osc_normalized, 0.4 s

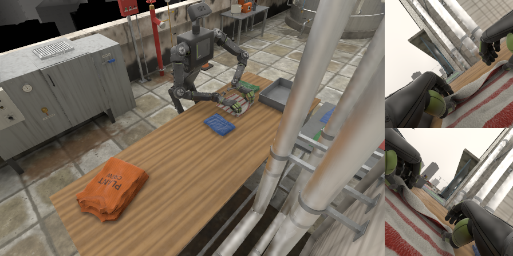R 570 -85 31, 68 11 -72, 71 17 69, 25, tips 15 27 124, 21 67 125, 4 66 125, -12 67 121, -28 69 109. L 567 76 38, 69 -13 -72, -70 14 -70, 13, tips 15 -31 124, 21 -59 126, 4 -59 125, -12 -54 122, -28 -56 109. Base. Camera 1288 -1254 1113, -54 49 -68, 70 71 -4

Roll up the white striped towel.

[-0.005, 0.000, 0.001, 0.000, 0.000, 0.000, 0.49, 0.000, 0.000, 0.000, 0.000, 0.000, 0.000, 0.000, 0.000, 0.000, 0.000, 0.000, 0.000, 0.000, 0.000, 0.000, -0.009, 0.002, 0.004, 0.000, 0.000, 0.000, 0.75, 0.000, 0.000, 0.000, 0.000, 0.000, 0.000, 0.000, 0.000, 0.000, 0.000, 0.000, 0.000, 0.000, 0.000, 0.000, -0.003, 0.000, 0.000]
